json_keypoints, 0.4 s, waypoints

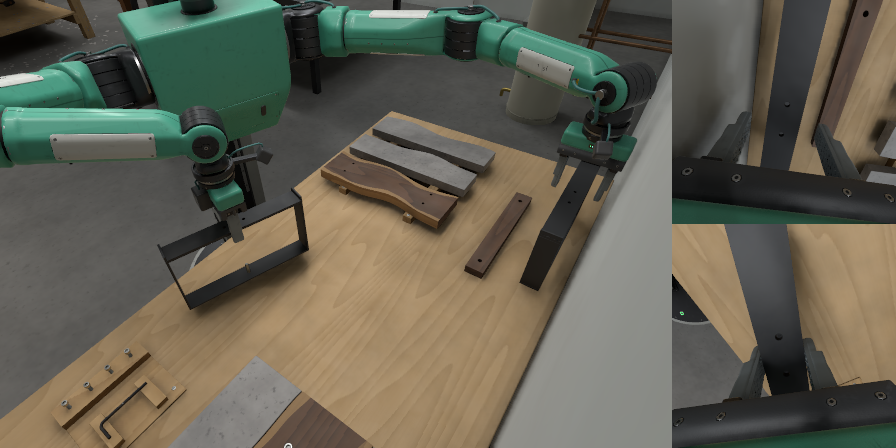R 462 -145 923, 0 0 -100, 100 3 0, 40. L 755 475 928, 0 0 -100, -94 -35 0, 69. Base. Camera 1068 -246 1471, -63 34 -69, 52 85 -5
{"right": {"points": [461.7, -144.2, 1043.0, 432.1, -145.7, 922.9, 491.8, -143.7, 923.0]}, "left": {"points": [755.5, 475.2, 1048.3, 713.5, 459.5, 928.5, 796.7, 490.8, 928.2]}, "base": [0.0, 0.0, 0.000]}

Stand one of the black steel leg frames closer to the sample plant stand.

{"right": {"points": [568.2, -151.5, 1052.0, 545.6, -140.7, 932.1, 591.0, -160.9, 932.0]}, "left": {"points": [755.0, 475.6, 1048.5, 713.0, 459.9, 928.6, 796.3, 491.2, 928.3]}, "base": [0.0, -0.1, 0.000]}
